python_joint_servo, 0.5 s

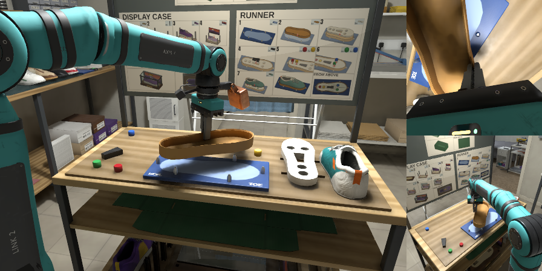R joints 45 -1 104 2 80 19, 469 -398 97, -1 5 -100, 90 44 1, 3. Camera -355 -292 423, 92 -11 -37, -12 -99 -1
arm.servo_j([0.784, -0.025, 1.811, 0.029, 1.392, 0.327])
arm.gripper.move(0.003)

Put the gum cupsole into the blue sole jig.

arm.servo_j([0.862, -0.040, 1.845, 0.053, 1.363, 0.862])
arm.gripper.move(0.000)
